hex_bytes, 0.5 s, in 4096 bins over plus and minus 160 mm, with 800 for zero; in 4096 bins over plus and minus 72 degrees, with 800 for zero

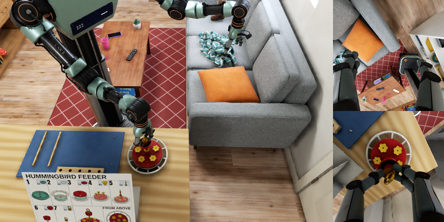R -124 939 532, 0 100 0, 61 0 79, 17, tips 0 -17 144, 12 17 145, -12 16 145. L 328 834 1022, 0 100 0, -67 0 -74, 126, tips 0 75 145, 12 -74 147, -12 -74 147. Base. Camera 1111, -2 80 60, 100 3 0

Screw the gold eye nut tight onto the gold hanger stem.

7FE80382A7FE7F9884FC3800800800800800800800800800800800800800800800000800800800800800800800800800800800800
